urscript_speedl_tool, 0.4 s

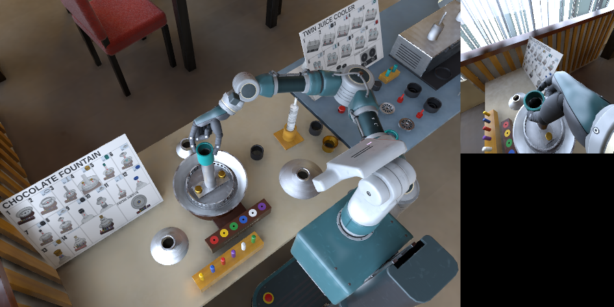R -105 919 561, -11 71 -69, -99 0 16, 30, tips 15 15 125, 15 74 125, 6 45 63, -10 43 56, -22 42 50. Base. Camera 1222, -3 86 51, 100 3 0

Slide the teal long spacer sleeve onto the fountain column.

speedl(in_tool([-0.109, -0.002, 0.107, 0.00, 0.00, 0.00]), a=5)
rq_move(216)
set_thumb([0.000, 0.000, 0.000])
set_index([0.000, 0.000, 0.000])
set_middle([0.000, 0.000, 0.000])
set_ring([0.000, 0.000, 0.000])
set_little([0.000, 0.000, 0.000])
set_base([0.000, 0.000, 0.000])
